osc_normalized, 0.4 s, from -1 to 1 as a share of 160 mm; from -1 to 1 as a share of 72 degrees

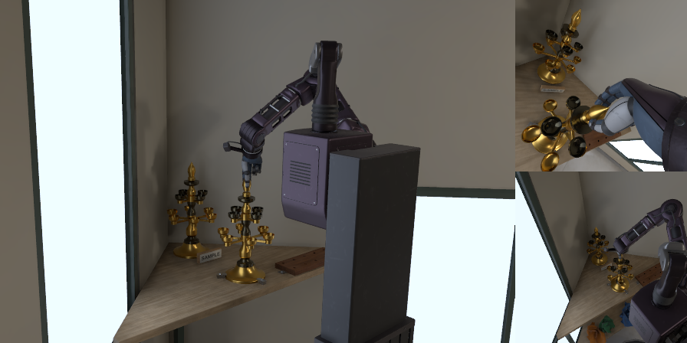R 458 -122 316, 0 0 -100, 75 -66 0, 23, tips 13 22 104, 20 57 105, 6 57 105, -8 34 48, -18 34 44. Base. Camera -804 1033 704, 71 -68 -20, -69 -73 2

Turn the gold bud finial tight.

[0.000, 0.003, -0.002, -0.002, -0.005, -0.270, 0.23, -0.002, -0.092, 0.013, 0.004, 0.061, 0.005, 0.001, 0.067, 0.013, 0.000, 0.000, 0.000, 0.000, 0.000, 0.000, 0.000, 0.000, 0.000]
